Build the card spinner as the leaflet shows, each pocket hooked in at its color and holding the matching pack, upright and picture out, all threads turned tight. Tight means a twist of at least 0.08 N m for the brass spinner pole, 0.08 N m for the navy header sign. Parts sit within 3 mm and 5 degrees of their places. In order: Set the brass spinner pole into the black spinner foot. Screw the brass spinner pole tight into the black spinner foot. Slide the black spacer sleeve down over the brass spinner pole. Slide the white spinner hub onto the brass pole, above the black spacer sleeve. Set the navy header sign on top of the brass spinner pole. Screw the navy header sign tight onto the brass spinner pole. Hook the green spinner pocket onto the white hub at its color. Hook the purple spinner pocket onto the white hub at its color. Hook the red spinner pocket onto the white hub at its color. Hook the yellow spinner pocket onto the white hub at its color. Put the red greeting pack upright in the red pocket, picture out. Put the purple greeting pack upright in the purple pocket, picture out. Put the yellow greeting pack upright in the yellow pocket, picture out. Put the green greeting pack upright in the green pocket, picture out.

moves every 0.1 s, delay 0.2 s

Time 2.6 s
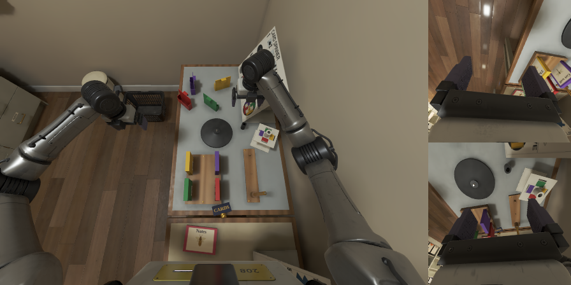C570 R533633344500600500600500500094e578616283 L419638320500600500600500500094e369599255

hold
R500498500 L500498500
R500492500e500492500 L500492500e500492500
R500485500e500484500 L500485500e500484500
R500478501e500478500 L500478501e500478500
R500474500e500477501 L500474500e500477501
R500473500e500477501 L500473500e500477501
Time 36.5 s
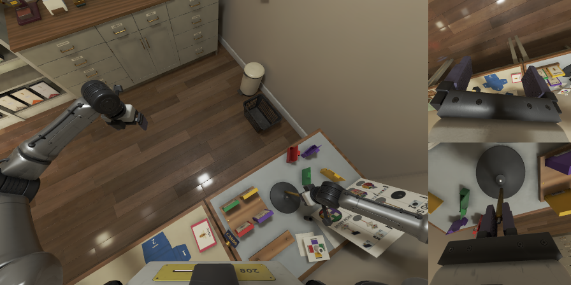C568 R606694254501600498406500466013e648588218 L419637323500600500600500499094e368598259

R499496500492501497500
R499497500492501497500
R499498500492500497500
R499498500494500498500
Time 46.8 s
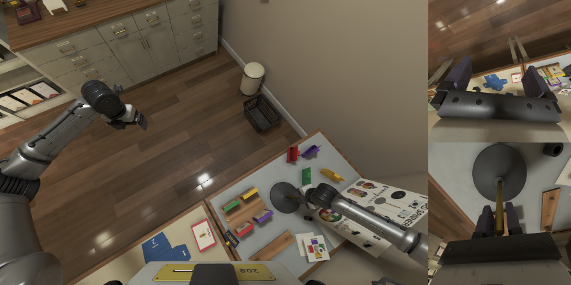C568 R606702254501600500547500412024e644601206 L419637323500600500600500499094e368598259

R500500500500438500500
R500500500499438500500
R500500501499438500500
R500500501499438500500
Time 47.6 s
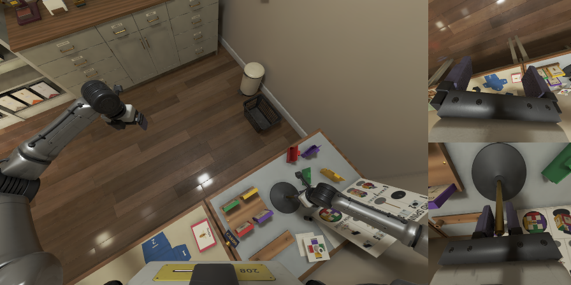C568 R606701254501600500577499564024e645597213 L419637323500600500600500499094e368598259

R500500500499438500500
R500500500499438500500
R501500500500437500500
R500500500500437500500
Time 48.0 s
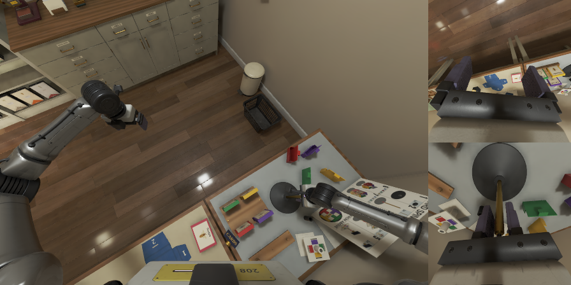C568 R606701254501600500499500600024e645596215 L419637323500600500600500499094e368598259

R500500499500438500500
R500500500499438500500
R500500500499437500500
R500500500499438500500
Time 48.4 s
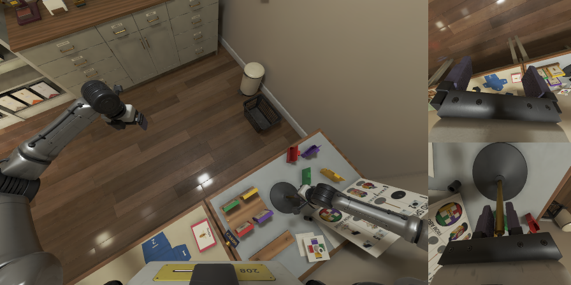C568 R606701254501600500422500562024e646595217 L419637323500600500600500499094e368598259

R500500500500442500476e500495509
R500500500500462500500
hold
hold
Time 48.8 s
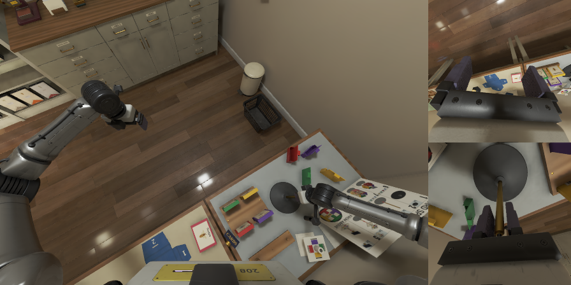C568 R606702254501600500402501480024e646593220 L419637323500600500600500499094e368598259

hold
R500500500500500500500
R500500500500504500500
R500500500500524500500
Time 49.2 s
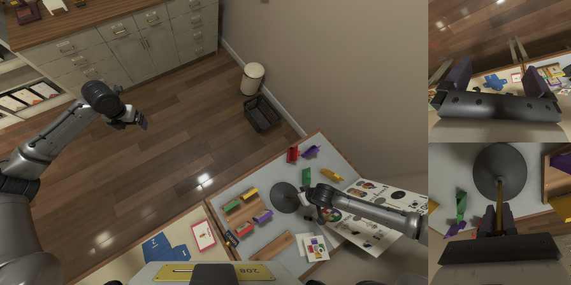C568 R606702254500600500405500468013e646593220 L419637323500600500600500499094e368598259

R500500500500547500500
R500500500500560500500
R500500500500562500500
R500500500500562499500
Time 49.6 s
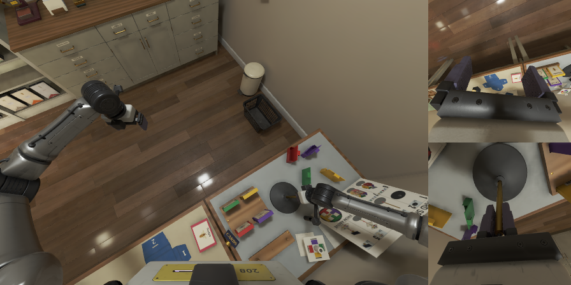C568 R606702254500600500400500500013e646593220 L419637323500600500600500499094e368598259

R500500500500562499500
R500500500501563499500
R500500500501563499500
R501500500500562499500
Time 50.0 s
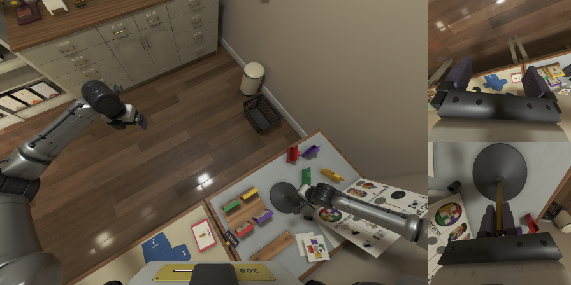C568 R606702254500600500437500577013e646595217 L419637323500600500600500499094e368598259

R501500500500562499500
R501500500500562499500
R501500500500563499500
R501500500500562499500
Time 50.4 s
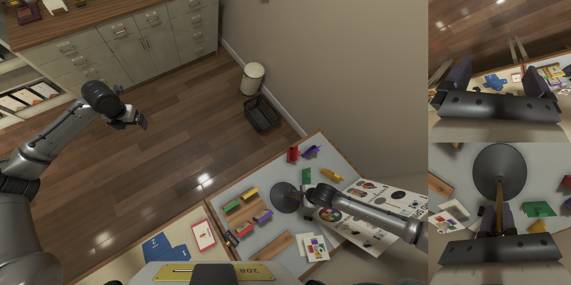C568 R606702254500600500520500598013e646596215 L419637323500600500600500499094e368598259

R501500500500562499500
R501500500500562499500
R500500500500563499500
R500500499500563499500
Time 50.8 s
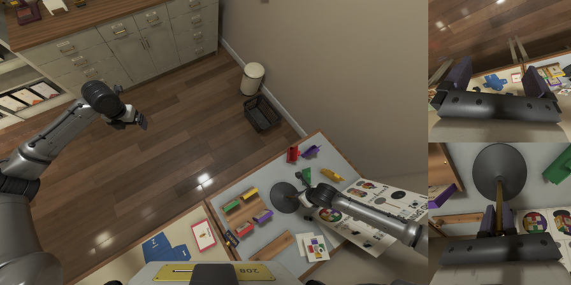C568 R606702254500600500589500546013e645597212 L419637323500600500600500499094e368598259

R500500499500562499500
R500500499500562499500
R500500499500562500500e498505494
R500500499500563500500
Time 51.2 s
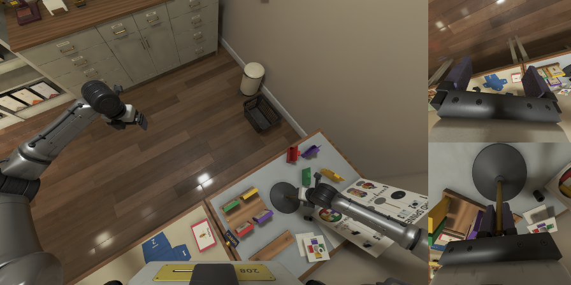C568 R606702254500600500591500459013e644600209 L419637323500600500600500499094e368598259

R500500500500562499500
R500500500500562499500
R500500500500558499511
R500500500500538499500
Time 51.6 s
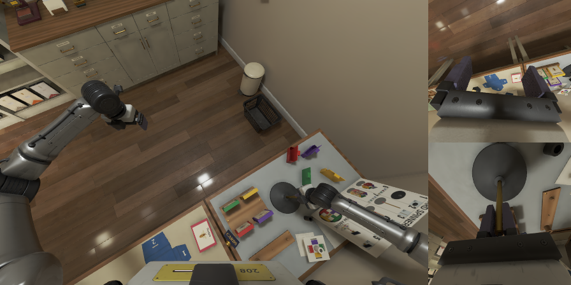C568 R606702254500600500526500403013e643602205 L419637323500600500600500499094e368598259

hold
hold
hold
hold
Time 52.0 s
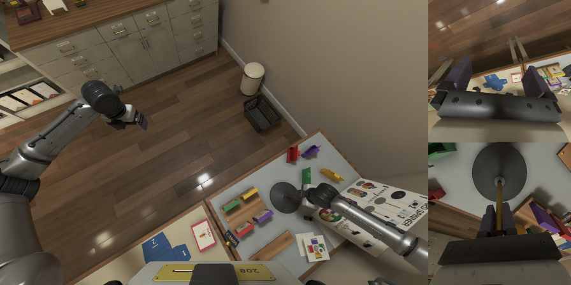C568 R606702254500600500471500404013e642604202 L419637323500600500600500499094e368598259

R500500500500500500500
hold
hold
R500500500500475500500
R500500500500451500500
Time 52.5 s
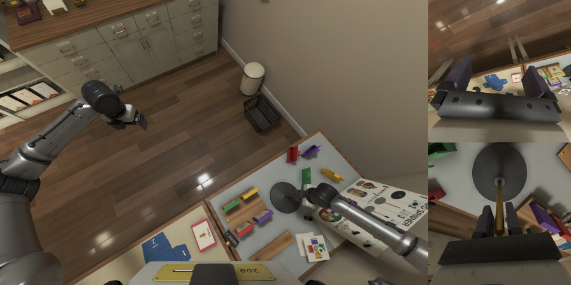C568 R606702254501600500471500404024e642604202 L419637323500600500600500499094e368598259

R500500500500439500500
R500500500500438500500
R500500500499437500500
R501499501499437500500
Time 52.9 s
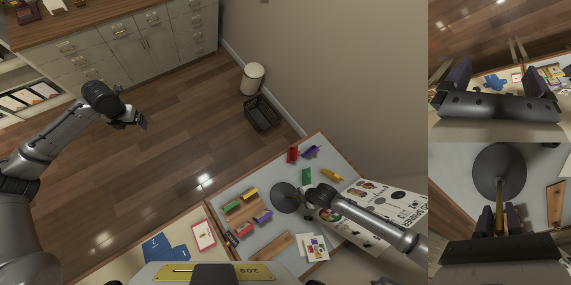C568 R606702254501600500536500407024e643602205 L419637323500600500600500499094e368598259

R501500500499438500500
R500500500500438500500
R499500500500438500500
R500500501499438500500
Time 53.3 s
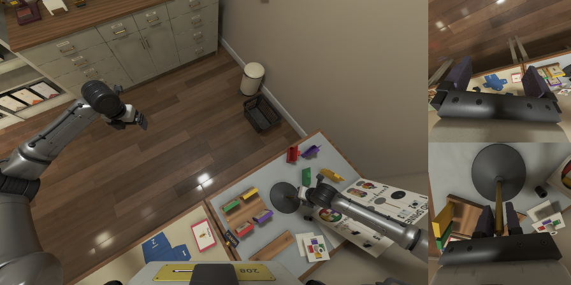C568 R606702254501600500595499470024e644600209 L419637323500600500600500499094e368598259

R500500500499438500500
R500500500499438500500
R500500500500437500500
R500500500500437500500
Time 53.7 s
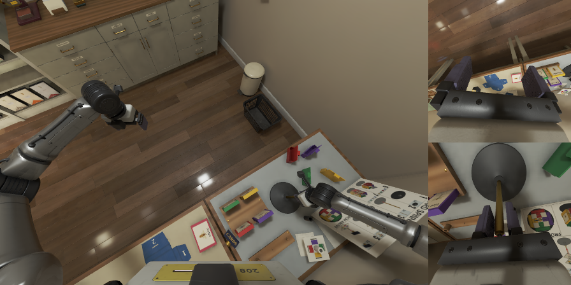C568 R606702254501600500584499555024e645598212 L419637323500600500600500499094e368598259

R500500500499438500500
R499500500499438500500
R500500500499438500500
R500500499500438500500
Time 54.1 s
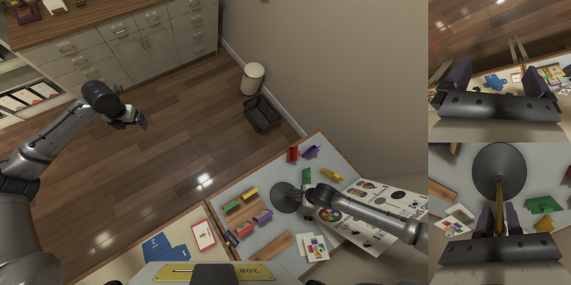C568 R606702254501600500510500600024e645596214 L419637323500600500600500499094e368598259

R500500500500438500500
R500500500499438500500
R500499500499438500500
R500499500500442500476e501494508
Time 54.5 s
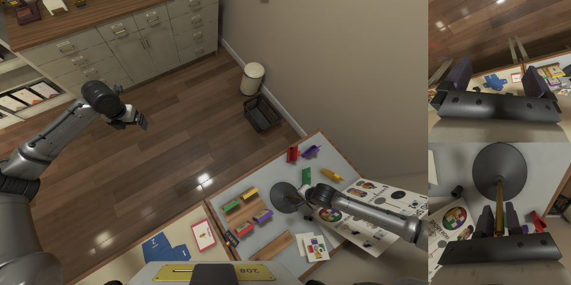C568 R606702254501600500429500570024e646595217 L419637323500600500600500499094e368598259

R500500500500462500500
hold
hold
R500500499500500500500
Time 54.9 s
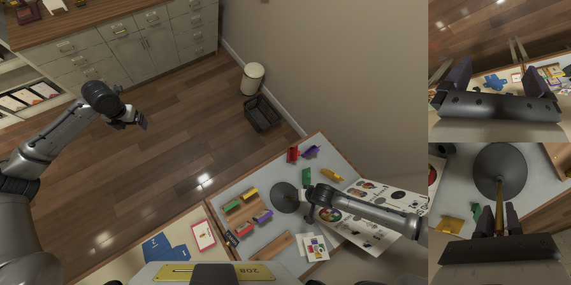C568 R606702254501600500401501511020e646594219 L419637323500600500600500499094e368598259

hold
R500500500500504500500
R500500500500525500500
R500500500500547500500
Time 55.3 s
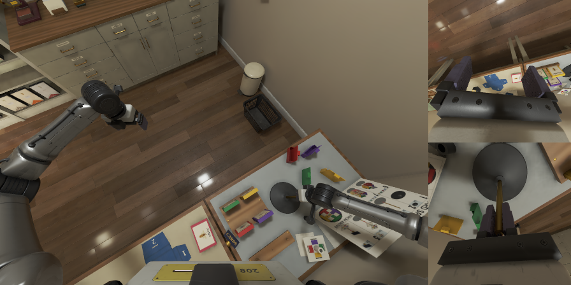C568 R606702254500600500401500512013e646593219 L419637323500600500600500499094e368598259

R500500500500560500500
R500500500500562500500
R500500500500562500500
R500500500500562500500
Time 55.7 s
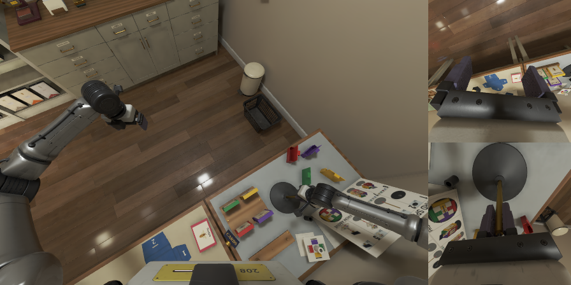C568 R606702254500600500429500570013e646594218 L419637323500600500600500499094e368598259

R500500500500562500500
R500500500500562499500
R500500500500562499500
R500500500500562499500
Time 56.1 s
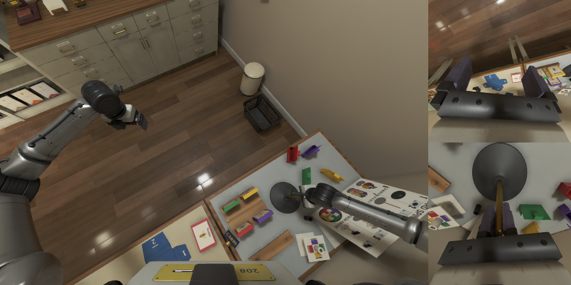C568 R606702254500600500510500600013e646596216 L419637323500600500600500499094e368598259

R500500500500562499500
R500500500500563499500
R500500500500562499500
R500500500500562499500
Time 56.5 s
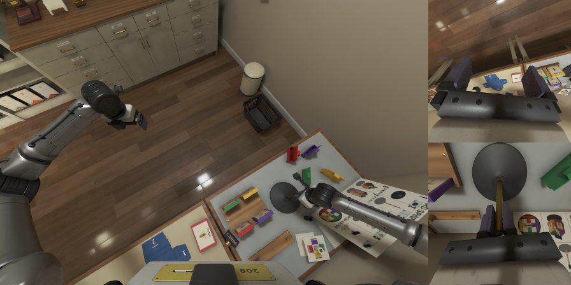C568 R606702254500600500583500555013e645597213 L419637323500600500600500499094e368598259

R500500500500562499500
R500500500501563499500
R500500500501563499500
R500500500500562499500e498505494
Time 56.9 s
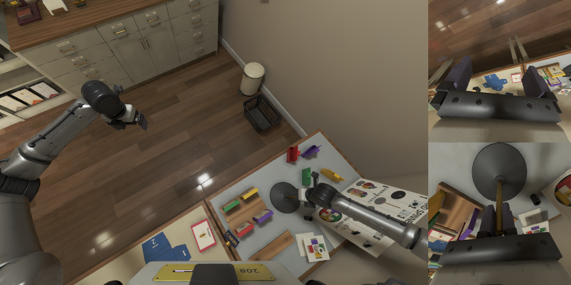C568 R606702254500600500595500470013e645599210 L419637323500600500600500499094e368598259

R500500500500562499500
R500500500500562499500
R500500500500562499500
R500500500500558499511
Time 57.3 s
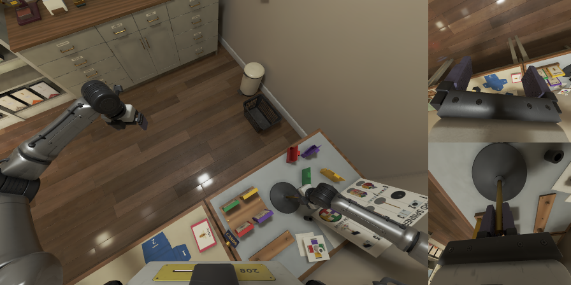C568 R606702254500600500537500407013e644601207 L419637323500600500600500499094e368598259

R500500500500538499500
R500500500500515499500
hold
hold
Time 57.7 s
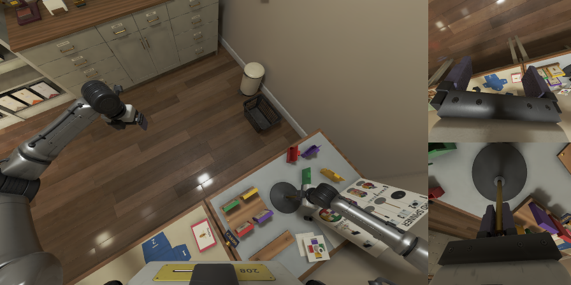C568 R606702254500600500471500404016e642604202 L419637323500600500600500499094e368598259

hold
R500500500500496500500
R500500500500476500500
R501500500500453500500
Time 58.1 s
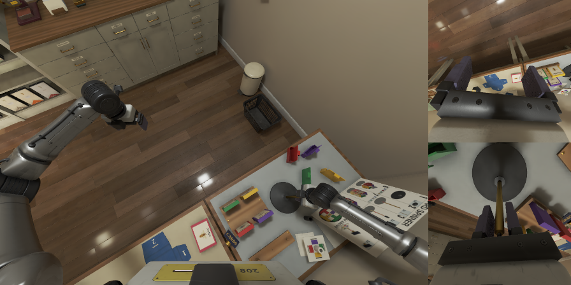C568 R606702254501600500471500404024e642605202 L419637323500600500600500499094e368598259

R501500500500440500500
R500500500499437500500
R500500500499437500500
R500500500500438500500
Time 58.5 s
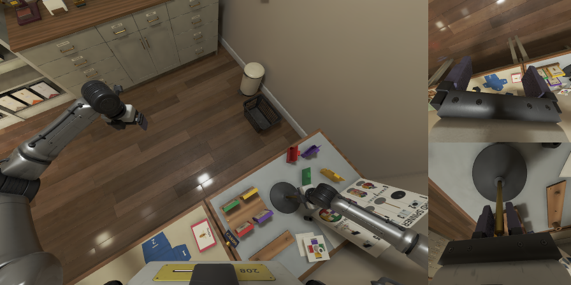C568 R606702254501600500536500407024e643602205 L419637323500600500600500499094e368598259

R501500500500438500500
R500500500499438500500
R499500501499438500500
R500500500499438500500
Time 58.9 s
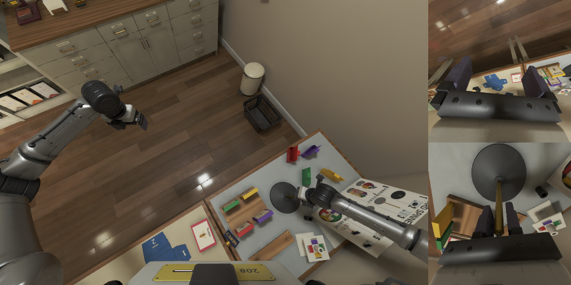C568 R606702254501600500595499469024e644600209 L419637323500600500600500499094e368598259

R500499500500438500500
R500499500500438500500
R500500500499437500500
R500501500499437500500
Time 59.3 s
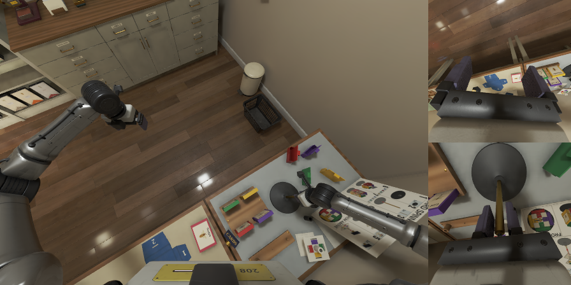C568 R606702254501600500584499554024e645598212 L419637323500600500600500499094e368598259

R500500500500438500500
R500500500500438500500
R500500500499438500500
R500500500499438500500
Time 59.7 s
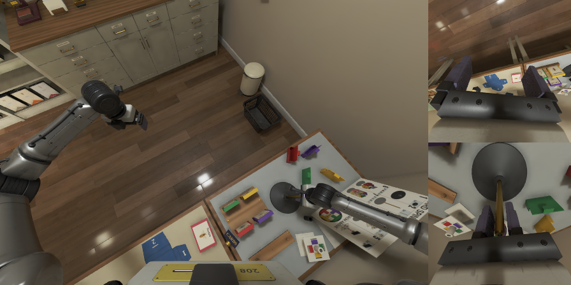C568 R606702254501600500510500599024e645597214 L419637323500600500600500499094e368598259

R500500500500438500500
R500500500500437500500
R500500500499437500500
R500499500499442500476e501495508
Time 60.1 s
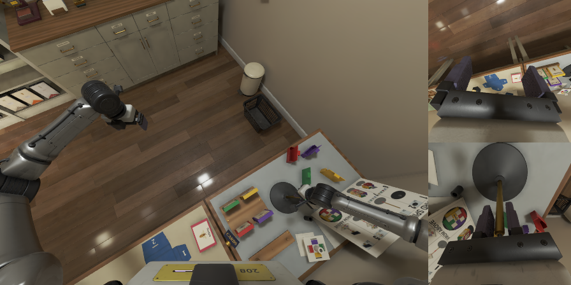C568 R606702254501600500429500571024e645595217 L419637323500600500600500499094e368598259

R500499500500463500500
R500500500500485500500
hold
hold
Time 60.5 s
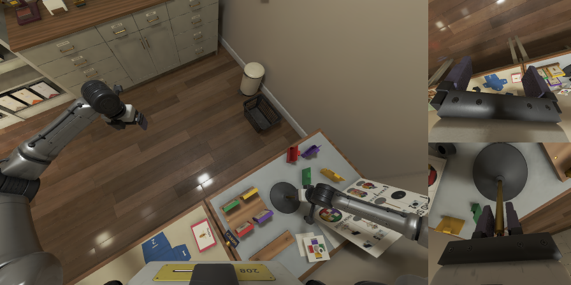C568 R606702254501600500401501512024e646594219 L419637323500600500600500499094e368598259

hold
hold
hold
R500500501500525500500
R500500501500550500500
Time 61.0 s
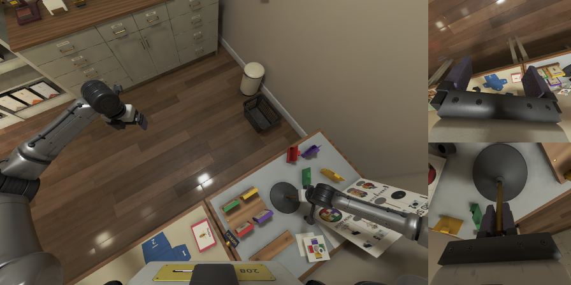C568 R606702254500600500401500511013e646594219 L419637323500600500600500499094e368598259

R500500501501562499500
R500500501501561499500
R500500501501562499500
R500500501501562499500
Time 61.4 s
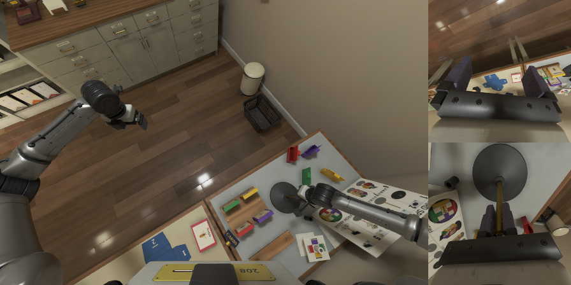C568 R606702254500600500429500570013e646594218 L419637323500600500600500499094e368598259

R501500500501563499500
R501500500500562499500
R501500500500562499500
R501500500500563499500
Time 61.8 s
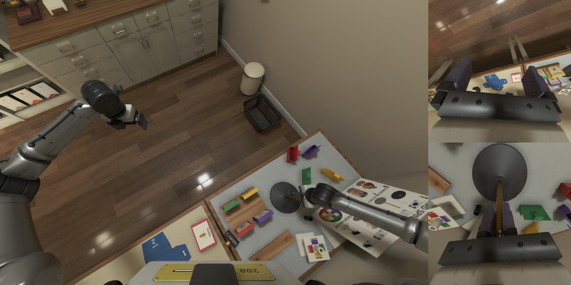C568 R606702254500600500510500600013e645596215 L419637323500600500600500499094e368598259

R501500500500563499500
R501500499500563499500
R501500499500562499500
R500500499500562499500
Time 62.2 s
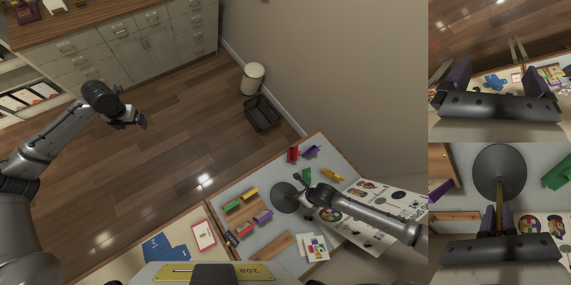C568 R606702254500600500584500555013e645597213 L419637323500600500600500499094e368598259

R500500499500562499500
R500500499500562499500e499503495
R500500499500562499500
R500500499500563499500
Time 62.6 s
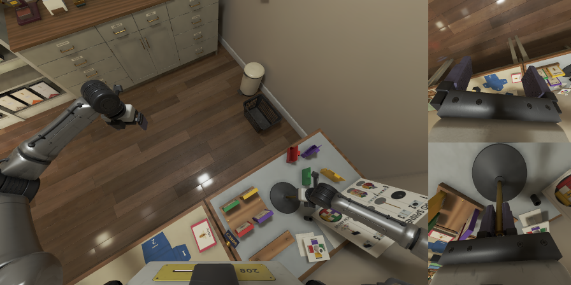C568 R606702254500600500595500470013e644599210 L419637323500600500600500499094e368598259

R500500499500562499500
R499500499500562499500
R499500499500562499500
R499500499500559499511
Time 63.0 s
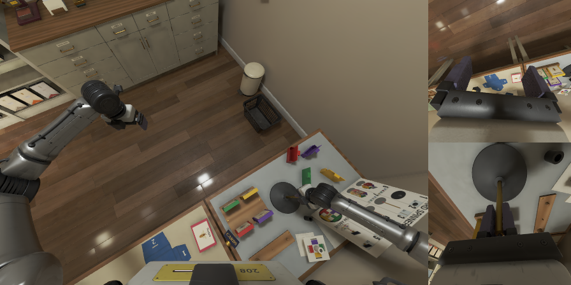C568 R606702254500600500537500407013e644601207 L419637323500600500600500499094e368598259

R499500499500538499500
hold
hold
R500500501500496500500
